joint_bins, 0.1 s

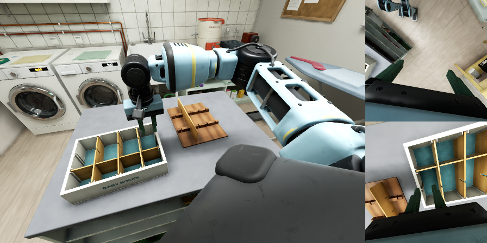R joints 130 46 -97 103 97 -89 83, 514 -233 126, 1 0 -100, 45 89 0, 29. L joints 28 115 26 118 124 -97 37, 356 385 291, 0 0 -100, 0 100 0, 110. Torso joints 378. Base. Head -46 41. Camera 183 -61 469, 52 -55 -65, -72 -69 0

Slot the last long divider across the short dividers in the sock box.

129 137 127 127 127 127 117 67 128 128 128 128 128 128 128 255 128 128 128 128 128 128
